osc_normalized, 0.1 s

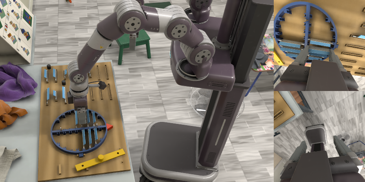R 332 -112 89, 0 0 -100, 0 -100 0, 94. L 469 359 56, 0 0 -100, 31 -95 0, 69. Base. Camera 182 1196 1072, 6 -70 -71, -99 -14 5

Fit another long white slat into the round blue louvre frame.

[0.000, 0.000, 0.000, 0.000, 0.000, 0.000, -1.00, 0.001, 0.001, -0.017, -0.009, 0.011, 0.000, -0.29, 0.000, 0.000, 0.000]
